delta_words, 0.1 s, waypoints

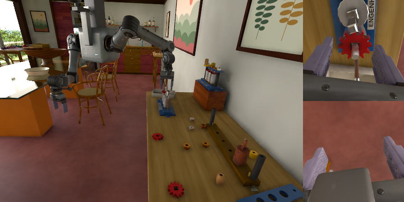R -634 519 998, 0 100 0, -88 0 47, 94. L 123 363 1090, 0 100 0, -98 0 21, 64. Base. Camera 1303, 1 40 92, 100 -4 0

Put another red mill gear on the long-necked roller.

R right 0 L right 15 up 43 near 19 tipaway 0 open 10 B500500500
